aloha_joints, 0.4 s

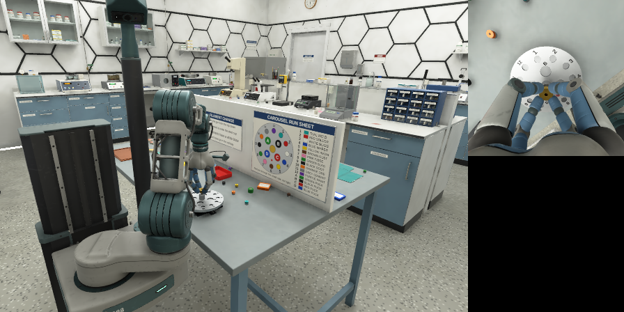R joints -54 -80 17 100 1 63 -134, -108 412 931, 0 1 -100, -5 -100 -1, 20, tips 0 -19 158, 19 0 158, 0 20 158, -20 0 157. Torso joints 536. Base. Camera 716 -127 1407, -72 61 -33, 65 76 2
[-0.944, -1.397, 0.290, 1.744, 0.013, 1.099, -2.337, 0.12, 0.000, -0.019, 0.158, 0.019, 0.000, 0.158, 0.000, 0.020, 0.158, -0.020, 0.000, 0.157, 0.536, 0.000, 0.000, 0.000]

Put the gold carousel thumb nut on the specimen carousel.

[-0.943, -1.399, 0.301, 1.751, 0.012, 1.081, -2.335, 0.03, 0.001, -0.004, 0.151, -0.004, -0.002, 0.145, 0.005, -0.003, 0.146, -0.002, -0.002, 0.148, 0.536, 0.000, 0.000, 0.000]
